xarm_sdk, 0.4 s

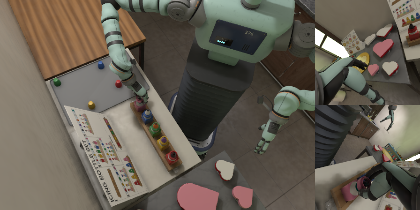R 303 -311 133, 0 0 -100, 37 93 0, 30, tips 10 18 104, 17 60 105, 2 61 105. L 374 209 245, 0 0 -100, -100 0 0, 81, tips 13 10 103, 18 -89 104, 3 -90 105. Base. Camera 800 -135 1137, -44 -8 -90, -31 95 7
right.set_servo_cartesian([302.9, -311.1, 132.7, -179.9, -0.2, 158.3])
right.set_gripper_position(314)
right.move_thumb(10.3, 18.3, 104.0)
right.move_index(17.3, 60.5, 104.9)
right.move_middle(2.3, 60.9, 104.8)
left.set_servo_cartesian([374.3, 209.0, 244.8, 179.9, 0.0, -89.9])
left.set_gripper_position(850)
left.move_thumb(12.7, 10.3, 103.3)
left.move_index(17.8, -89.1, 104.3)
left.move_middle(3.4, -89.6, 105.2)
base.move(0.0, 0.0, 0.0)

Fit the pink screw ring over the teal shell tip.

right.set_servo_cartesian([303.7, -311.3, 115.5, -179.9, -0.1, 158.3])
right.set_gripper_position(161)
right.move_thumb(13.9, 45.5, 94.5)
right.move_index(16.7, 41.9, 99.1)
right.move_middle(4.0, 51.4, 101.8)
left.set_servo_cartesian([374.2, 209.2, 244.8, 179.9, 0.0, -89.9])
base.move(0.0, -0.1, 0.0)
